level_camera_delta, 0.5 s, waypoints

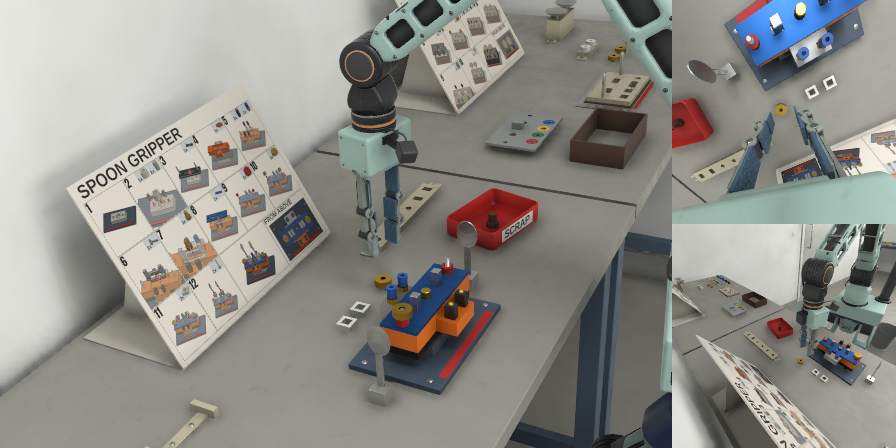R 13 713 1247, 0 100 -1, -69 0 -72, 38. Base. Camera 814, -4 48 87, 100 8 0

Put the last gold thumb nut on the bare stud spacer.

R498550516500472500500 B500500500
